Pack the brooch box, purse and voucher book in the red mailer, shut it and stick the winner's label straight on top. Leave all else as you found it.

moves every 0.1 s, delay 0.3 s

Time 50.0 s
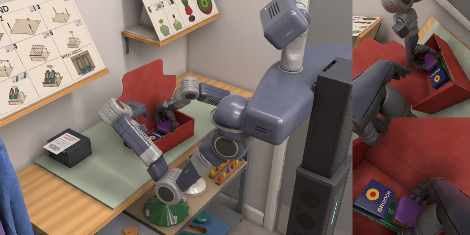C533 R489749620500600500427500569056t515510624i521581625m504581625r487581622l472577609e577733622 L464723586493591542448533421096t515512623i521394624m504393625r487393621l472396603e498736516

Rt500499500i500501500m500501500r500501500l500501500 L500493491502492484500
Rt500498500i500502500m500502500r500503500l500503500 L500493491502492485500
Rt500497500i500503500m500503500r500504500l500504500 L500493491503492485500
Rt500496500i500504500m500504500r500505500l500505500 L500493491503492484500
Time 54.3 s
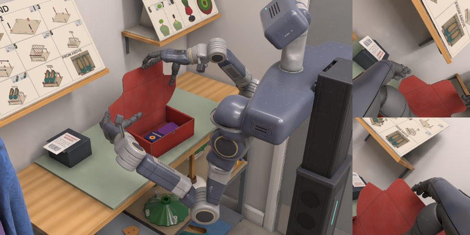C533 R483687614445582516418443509096t515488623i521606624m504606625r487607622l472604602e575717636 L456699563531500595593480470096t515512623i521394624m504393625r487393621l472396602e522748508

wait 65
Lt501499501i500499500
Lt521488503i500493497m500495499r500499500
Lt550457495i503477487m500482496r499491497l498498499
Lt559428477i504468479m501468489r498482493l495495497
Lt534411457i505470477m501466484r496471483l492488491
Lt495423456i503484485m501473482r496476484l490482483
Lm500486489r497485488l493487487
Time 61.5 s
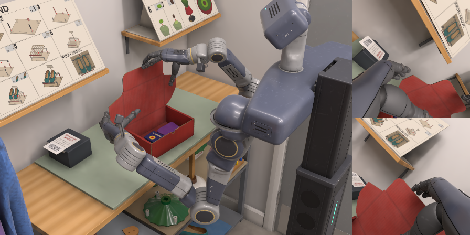C533 R483687614445582516418443509096t515488623i521606624m504606625r487607622l472604602e575717636 L456699563531500595593480470092t551489624i523382618m504381623r487388620l471395602e522748508

Lt482479488i500497496m500493492r499491492
Lt491492494i500496496r500494494l499499498
Rt501501500i500501500 Lt495496498r500496496
Rt522512502i501509496m500505499r500502499 Lt497498500i501497496m500499499
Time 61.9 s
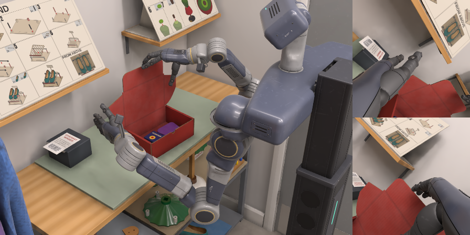C533 R483687614445582516418443509096t515488623i521606624m504606625r487607622l472604602e575717636 L456699563531500595593480470031t563401577i526361603m504349604r483360603l461377586e522748508

Rt551543495i503520490m500517497r499510496l498503498 Li501497496l500501500
Rt558572477i505535475m500532489r498520491l495505496 Li500499498
Rt532589457i505532475m501538480r497525487l491512490 Lt498499500l499497496
Rt494577456i503518483m501525485r496526482l490517484 Lt500500499l499496495
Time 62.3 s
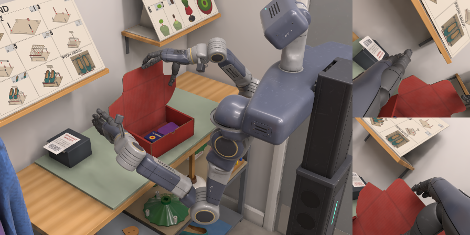C533 R483687614445582516418443509096t527494625i521609623m504609625r487608622l472604602e575717636 L456699563531500595593480470029t557396574i527357598m504347601r483355598l461379588e522748508

Rm501512491l492516484
Rt482522486i501503496m500506494r498510490l496509490
Rr499504495
R500501501t495503499l499502497 L501500501
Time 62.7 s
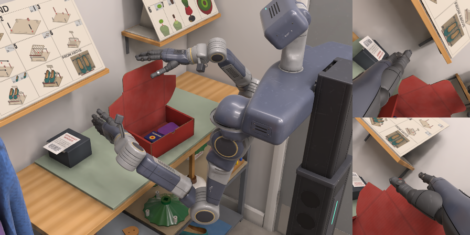C533 R483687614445582516418443509039t570591582i526641600m504648607r483638605l463616593e575717636 L456699563531500595593480470029t555396574i526357597m504347602r483355597l461380589e522748508

R494505507t497501501 L502500504
R487510513501500501500 L504499509
R482515519t499500500 L505499514
R481517521t501500499 L505500517501500499500
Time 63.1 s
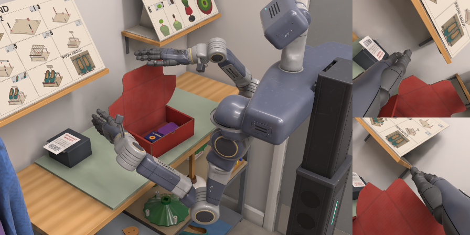C533 R483687615445582516418443509028t556604574i527641600m504653602r482644598l461620589e576718636 L456699563531500595593480470030t556396574i526357597m504347602r483355597l461380588e522748508

R484516517501501501500t500500499 L505500517
R489515511501501502500 L506499517
R496513504 L506499516
R502511499501500501500 L505499515
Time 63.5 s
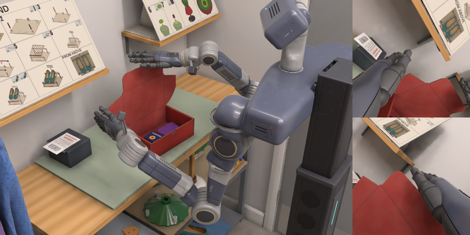C533 R475694623444581517418443508028t556604574i527641600m504653602r482644598l461620589e578721634 L457699570531499595593480469030t556396574i526357597m504347602r483355597l461379588e524749508

R506509494502500502500 L504500512
R510507491502500502500e510510495 L503500508
R513507488502500502500
R515508486502500502500i500501498
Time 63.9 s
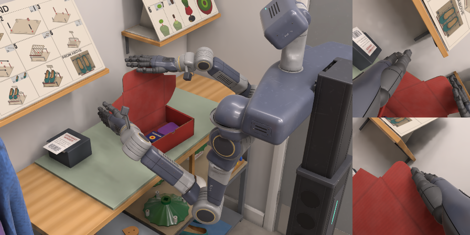C533 R473700625443580518420441508029t555604574i527641600m504653602r482644598l461620589e581726631 L459699577531499595593480469030t556396574i526357597m504347602r483355597l461379588e525749509

R515510486503500502500i500501498
R514512487504500503500
R513515488505500504500i501497502
R512519489507500505500i501497502
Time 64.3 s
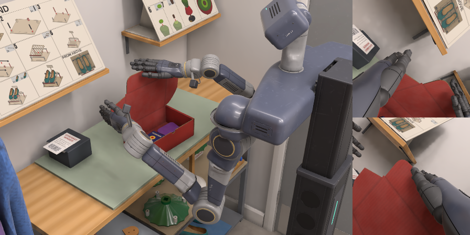C533 R478702620439576521423436506030t555604574i526644597m504653602r482644598l461620588e586732627 L460699578531499595593480470030t556396574i526357597m504347602r483355597l461379588e525749509

R510523491508500506500i501497502
R508527493508501506500i501497502l499502497
R505531497508501505500i502497502l499502496
R502531499508501505500i502497501
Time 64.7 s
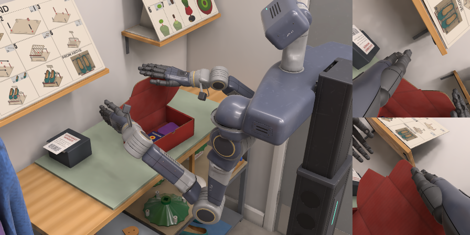C533 R484705614431567527430428499031t555604574i526645595m504653602r482644598l461621588e596742614 L460699578531499595593480470030t556396574i526357597m504347602r483355597l461379588e525749509

R501528499507500506500i502501496
R501524499507500506500i501500497
R499520501506501506500i500501498l500502498e512501478
R497519503505500506500i499499503l500502497e510499495
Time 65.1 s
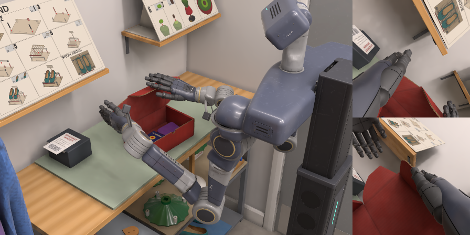C533 R486716612424555535438422490030t555604574i527644597m504653602r482644598l460621588e608750592 L460699578531499595593480470030t556396574i526357597m504347602r483355597l461379588e525749509

R497518504504500504500i499499503e507499502
R497511504503500502500i499498504l500501498e502500503
R497495502i499500501e496500505
R498481502l500502497e491500509
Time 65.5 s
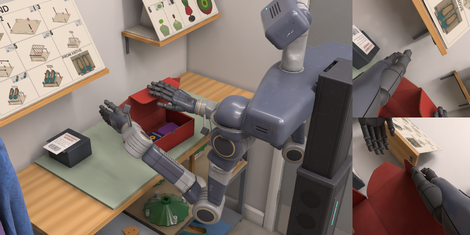C533 R485723613420544540446417483030t555604574i528644595m504653602r482644598l460623586e612750587 L460699578531499595593480470030t556396574i526357597m504347602r483355597l460379588e525749509

R498473502l500502496e488499514
R498470503l500502496
R499469503499500501500i501499501
R501471504496500501500l499502497
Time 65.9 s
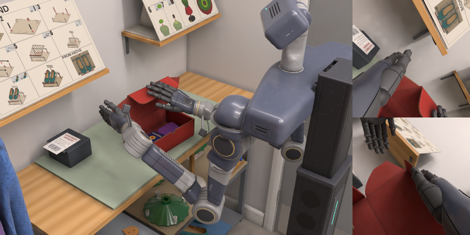C533 R484719615419543540447417481030t555604574i526644596m504653602r482644598l460622587e608750591 L460699578531499595593480470030t556396574i526357597m504347602r483355597l460379588e525749509

R505475505491500502500
R509483506486500503500
R512490508484500503500 Ll500500499
R514494508483500503500
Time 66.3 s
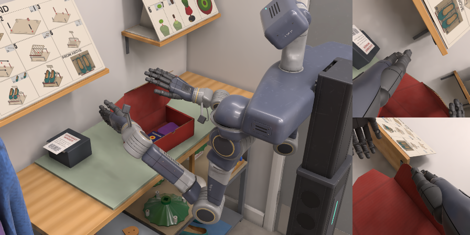C533 R483705617419545537448415488030t555604574i527643597m504653602r482644598l460622587e603748599 L460699578531499595593480470030t556396574i526357597m504347602r483355597l460379587e525749509

R514495508482500503500
R513495508482500503500 Ll499497496
R513495508482500503500
R513495508482500503500
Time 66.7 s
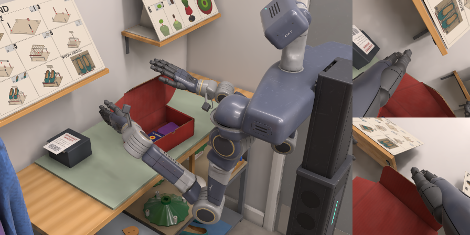C533 R488703619417549527452413507030t555604574i527643597m504653602r482644598l460622587e604749597 L460699578531499595593480470030t556396574i526357597m504347602r483355597l461380589e525749509

R513495508482500503500
R514495508481500503500
R514496508481500503500
R513496508482500503500
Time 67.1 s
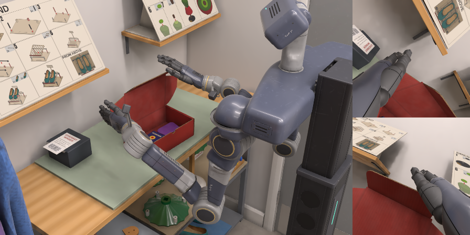C533 R493701623414550512456416532030t555604574i527643597m504653602r482644598l460622587e605749594 L460699578531499595593480470030t556396574i526357597m504347602r483355597l460379588e525749509

R513496508482500503500
R513496508482500503500
R513497508482500503500 Ll500498497
R513498509482500503500
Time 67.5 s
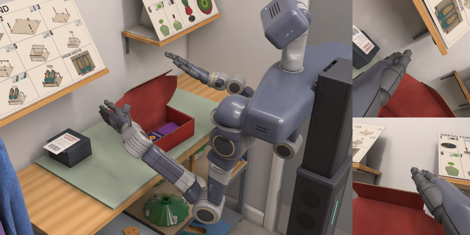C533 R499699626412547498460427554030t555604574i527643597m504653602r482644598l460622587e606750592 L460699578531499595593480470030t556396574i526357597m504347602r483355597l460379588e525749509

R512499508483500503500
R512499508483500503500
R512499508482500503500
R511500508482500503500
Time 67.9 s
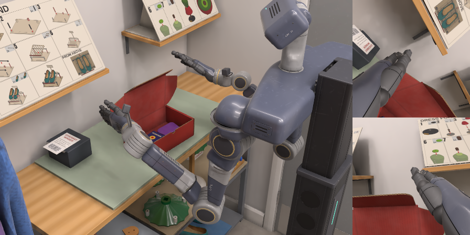C533 R504698629410540486463443573030t555604574i527643597m504653602r482644598l460622587e606750590 L460699578531499595593480470030t556396574i526357597m504347602r483355597l461379588e525749509

R510501507483500503500
R510501507483500503500
R510501506482500503500
R509502505482499503500
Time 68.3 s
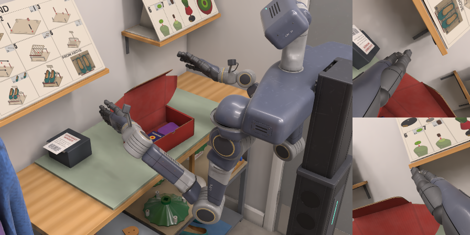C533 R509697633408531476465463586030t555604574i527643597m504653602r482644598l460622587e606750588 L460699578531499595593480470030t556396574i526357597m504347602r483355597l461379588e525749509

R508503505482499503500
R508503505482500502500
R508502505482500502500
R508502505483500503500
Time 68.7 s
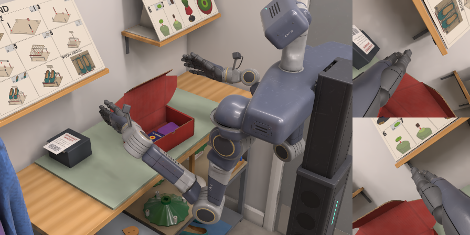C533 R513698635407518468466486593030t555604574i527643597m504653602r482644598l460622587e606750587 L460699578531499595593480470030t556396574i526357597m504347602r483355597l461379588e525749509

R508502505484500503500
R507501503487500502500
R504501502491500501500
R502500501496500501500
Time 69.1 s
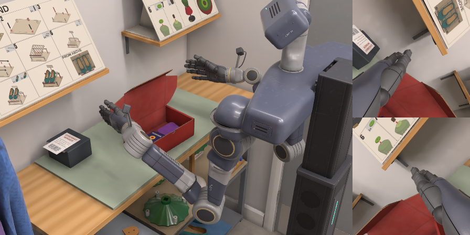C533 R516699638406505465466511593030t555604574i527643597m504653602r482644598l460622586e606750586 L460699578531499595593480470030t556396574i526357597m504347602r483355597l461379588e525749509

Rl500501499
hold
Rl500501498
R497499499l500502497 L499499503
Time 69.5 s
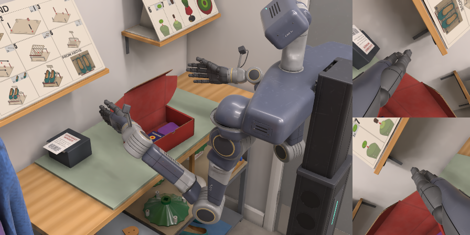C533 R517699639406499465465521592030t555604574i527643597m504653602r482644598l460622586e606750586 L460699578531499595593480470030t556396574i526357597m504347602r483355597l461379588e525749509

R489498502l500502498e502499515 L496497511
R480497505l500502498e502497525 L492496521
R472496508 L489495529
R467496508l500501499 L489495532
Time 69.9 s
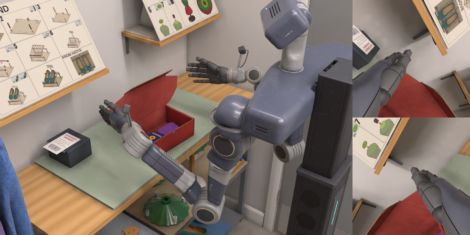C533 R516698638406499465465520592030t555604574i527643597m504653602r482644598l460622586e606750589 L459699579531499595593480470030t556396574i526357597m504347602r483355597l461379588e524748510

R467497507 L489496531
R471497506 L492497529
R476497504 L496498524
R481498500 L500498518
